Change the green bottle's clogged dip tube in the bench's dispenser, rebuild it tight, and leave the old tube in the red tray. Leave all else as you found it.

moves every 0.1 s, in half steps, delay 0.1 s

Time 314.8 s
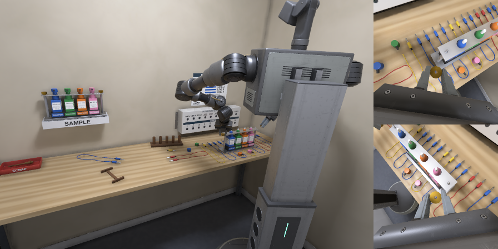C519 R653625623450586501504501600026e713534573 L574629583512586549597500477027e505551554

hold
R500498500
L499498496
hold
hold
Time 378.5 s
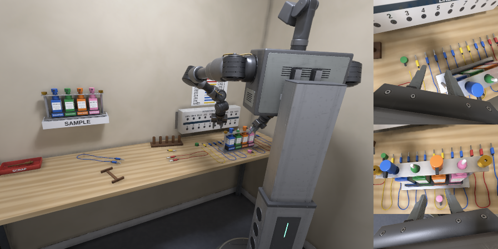C519 R628634595470586541580500560046e707546571 L561632607502587550600500496046e507534562

R500574498 L413574522
R498572498 L415572522e468542466
R500574500 L414574520500502500500e474548464
R502568500 L416572519e483548469
R502558500 L422568518e493544475
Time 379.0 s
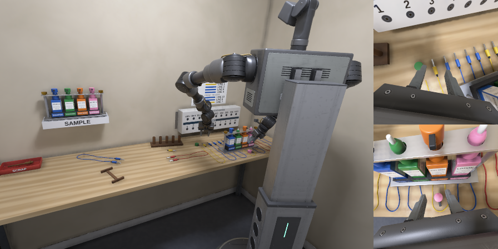C519 R628652594470586540580500560046e704557567 L539651612502587550600500496046e500545554

R502542498 L440552514
L469526506
R500504500 L492506502
hold
hold
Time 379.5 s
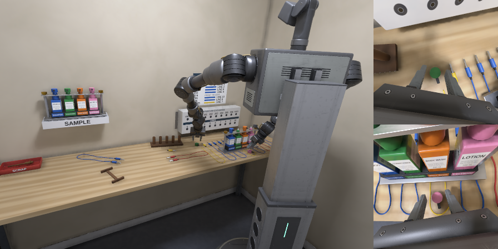C519 R628659594470586541580500560046e702561565 L529659615502587550600500495046e500549551

hold
hold
L502498502
hold
hold
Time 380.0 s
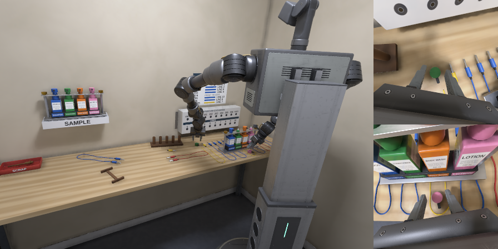C519 R628659594469586541580500560046e702561565 L529659615502587550600500495046e500549552

hold
R501500496498478500500
R501500496498460500500
R504498497500466500500
hold
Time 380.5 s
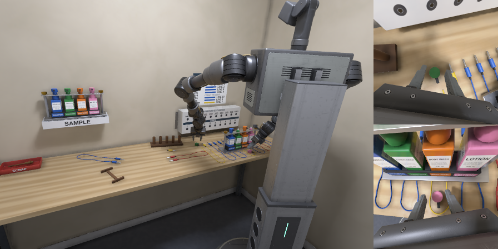C519 R628659594463586534569500573046e704558566 L530659615502587550600500495046e500549552

R500500498
L500500498
hold
hold
R500526500 L502524498
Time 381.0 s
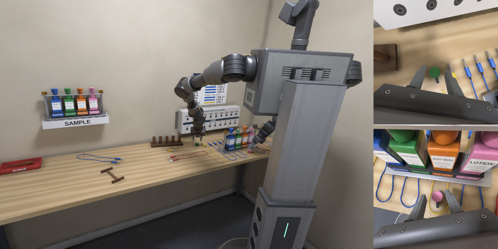C519 R628659594462586533566500575046e704558567 L530659615502587550600500495046e500549552

R500548500e476528491 L503548495
R500558498 L503558495
R498544500 L500546500
R500528498 L498526500
hold
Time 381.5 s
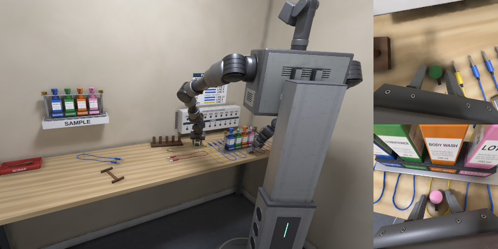C519 R628669594462586533566500575046e699564564 L530669614502587550600500495046e505557551

R500500500500500500460 L500500502
R500500500500500500460 L502504500
R500500500500500500460
R500500500500500500469 L498500500
hold
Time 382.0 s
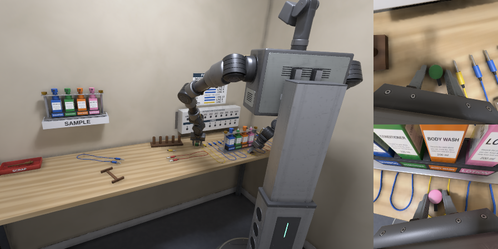C519 R628669593462586534567500575030e699564564 L530669614502587550600500495046e505557551

R500500500500500500516
R500498500 L500498500
R500496502500500500490 L498496502500500500460
R500496502500500500460 L498496502500500500460
L500498500500500500460
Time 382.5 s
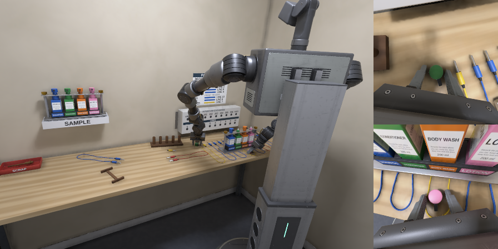C519 R629669594462586534567500575038e700564564 L530669614502587550600500495039e505556551

L500500498500500500468
hold
hold
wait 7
R500488500 L500468500
R500476500 L500434500
